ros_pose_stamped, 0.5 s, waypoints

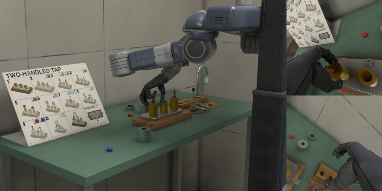R 447 -178 253, 0 0 -100, 100 1 0, 68, tips 15 5 124, 24 88 126, 6 88 126, -10 40 66, -21 39 60. L 397 81 102, 1 0 -100, -80 -60 0, 47, tips 15 -16 124, 24 -77 125, 7 -78 125, -10 -40 66, -22 -39 60. Base. Camera -678 1372 487, 65 -74 -20, -75 -66 0
right_pose: {position: {x: 0.4467, y: -0.1782, z: 0.2528}, orientation: {x: -0.705, y: -0.710, z: 0.001, w: 0.002}}
right_gripper: {position: 0.0680}
right_thumb: {thumb_x: 0.0147, thumb_y: 0.0051, thumb_z: 0.1242}
right_index: {index_x: 0.0242, index_y: 0.0883, index_z: 0.1256}
right_middle: {middle_x: 0.0061, middle_y: 0.0879, middle_z: 0.1256}
right_ring: {ring_x: -0.0097, ring_y: 0.0402, ring_z: 0.0661}
right_little: {little_x: -0.0210, little_y: 0.0394, little_z: 0.0598}
left_pose: {position: {x: 0.3968, y: 0.0813, z: 0.1017}, orientation: {x: -0.895, y: 0.446, z: -0.003, w: 0.001}}
left_gripper: {position: 0.0468}
left_thumb: {thumb_x: 0.0148, thumb_y: -0.0158, thumb_z: 0.1245}
left_index: {index_x: 0.0238, index_y: -0.0772, index_z: 0.1253}
left_middle: {middle_x: 0.0066, middle_y: -0.0780, middle_z: 0.1249}
left_ring: {ring_x: -0.0101, ring_y: -0.0402, ring_z: 0.0661}
left_little: {little_x: -0.0216, little_y: -0.0388, little_z: 0.0598}
base: {forward: 0.0000, left: 0.0000, turn_left: 0.000}

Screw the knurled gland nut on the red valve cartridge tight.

right_pose: {position: {x: 0.4464, y: -0.1775, z: 0.2531}, orientation: {x: -0.705, y: -0.710, z: 0.001, w: 0.002}}
right_thumb: {thumb_x: 0.0148, thumb_y: 0.0054, thumb_z: 0.1242}
right_index: {index_x: 0.0241, index_y: 0.0878, index_z: 0.1255}
right_middle: {middle_x: 0.0060, middle_y: 0.0879, middle_z: 0.1256}
right_ring: {ring_x: -0.0098, ring_y: 0.0403, ring_z: 0.0658}
right_little: {little_x: -0.0208, little_y: 0.0394, little_z: 0.0599}
left_pose: {position: {x: 0.3964, y: 0.0817, z: 0.1018}, orientation: {x: -0.900, y: 0.436, z: 0.001, w: -0.002}}
left_gripper: {position: 0.0262}
left_thumb: {thumb_x: 0.0148, thumb_y: -0.0208, thumb_z: 0.1245}
left_index: {index_x: 0.0238, index_y: -0.0722, index_z: 0.1253}
left_middle: {middle_x: 0.0066, middle_y: -0.0730, middle_z: 0.1249}
left_little: {little_x: -0.0213, little_y: -0.0387, little_z: 0.0598}
